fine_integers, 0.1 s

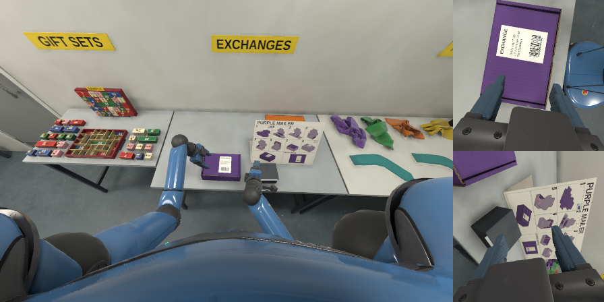R 438 -182 220, 76 -30 -58, 59 -7 81, 70. L 532 73 176, 4 -48 -88, -99 12 -10, 70. Base. Camera 100 -5 927, 55 -4 -84, -7 -100 0
43797,-18221,21979,17540,14031,5804,6960,53219,7256,17613,18276,-21086,5689,7038,0,0,0

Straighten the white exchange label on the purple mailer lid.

done
